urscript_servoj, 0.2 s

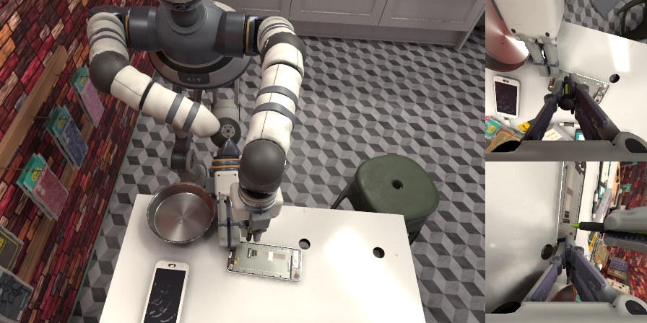R joints 138 -16 65 74 54 64 10, 579 156 23, 82 11 -56, 55 8 83, 0. L joints 154 5 20 39 -17 -87 22, 583 199 91, -1 -4 -100, -24 97 -4, 10. Torso joints 308. Camera 891 196 745, -59 -3 -81, -8 100 2
servoj([2.4015, -0.2743, 1.1397, 1.2912, 0.9410, 1.1234, 0.1770]) # right
rq_move(255) # right
servoj([2.6820, 0.0950, 0.3524, 0.6753, -0.2989, -1.5216, 0.3819]) # left
rq_move(233) # left
set_torso([0.308])

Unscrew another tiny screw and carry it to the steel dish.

servoj([2.3951, -0.2773, 1.1372, 1.2837, 0.9465, 1.1205, 0.1709]) # right
servoj([2.6671, 0.1149, 0.4223, 0.6651, -0.3661, -1.5372, -0.0947]) # left
rq_move(254) # left
